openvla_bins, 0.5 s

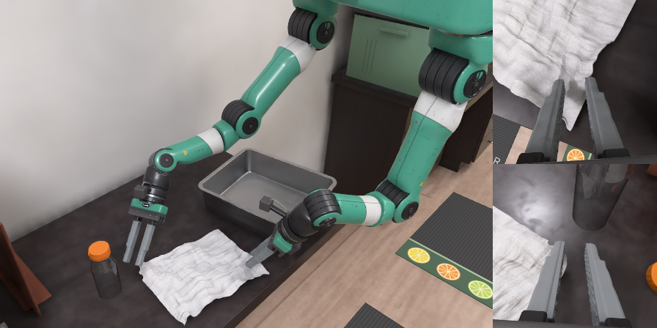R -266 225 996, -25 95 -20, -95 -19 26, 22. L 16 224 1000, -56 56 61, 32 -53 78, 22. Base. Camera 1524, 0 -83 -56

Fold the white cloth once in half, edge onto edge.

130 121 123 127 128 128 70 128 121 122 128 128 128 71 128 128 128
